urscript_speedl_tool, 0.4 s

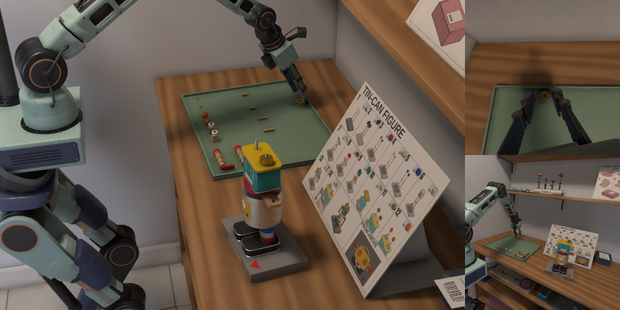R 158 947 1820, 40 89 22, 49 0 -87, 39. Base. Camera 1012, -2 54 84, 100 4 0

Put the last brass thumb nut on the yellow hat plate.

speedl(in_tool([-0.024, 0.002, 0.053, 0.00, 0.00, 0.00]), a=5)
rq_move(184)
set_base([0.000, 0.000, 0.000])
